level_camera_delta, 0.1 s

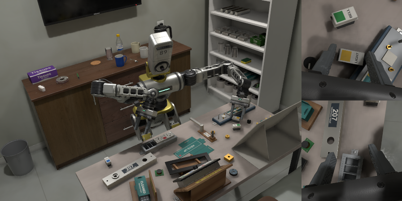R -134 937 1241, -37 80 -48, -78 1 62, 61. L 442 1043 1450, -31 82 -48, -84 0 54, 56. Base. Camera 1084, -4 52 85, 100 9 0

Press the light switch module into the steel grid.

R500500500 L500500500 B500500500
